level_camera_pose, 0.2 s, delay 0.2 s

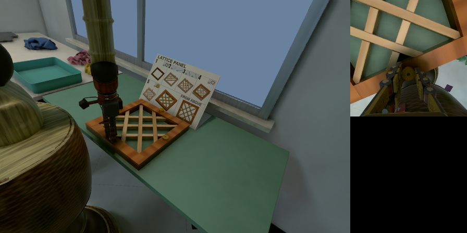R -200 504 543, 0 100 0, 51 -1 -86, 26. Base. Camera 567, 7 57 82, 99 -12 0
R450626386500600500551499414026 B500500500

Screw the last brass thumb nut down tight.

R450625386500600500455500411017
